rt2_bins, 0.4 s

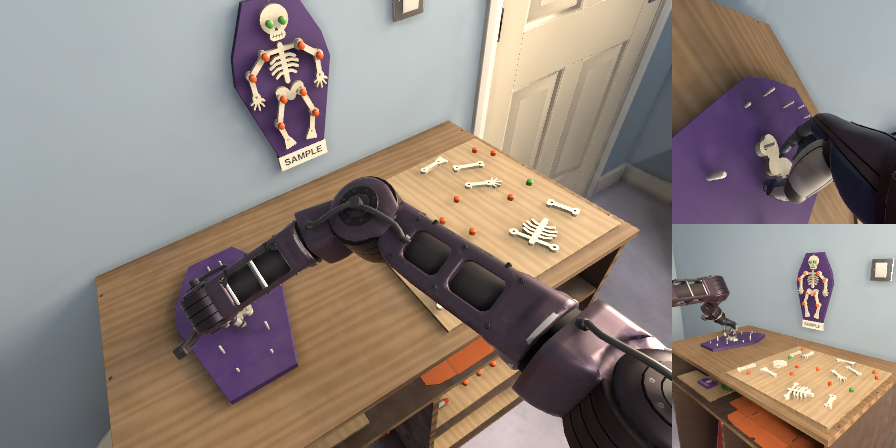R 569 -421 29, -15 -17 -97, 66 -75 3, 23, tips 12 15 104, 13 64 105, 5 37 62, -8 34 55, -18 33 50. Base. Camera 252 -39 640, 17 -70 -69, -99 -10 -13

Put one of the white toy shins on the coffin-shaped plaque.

0 126 127 159 128 128 130 181 128 128 128 128 128 128 128 128 128 128 127 128 128 128 128 128 128 128
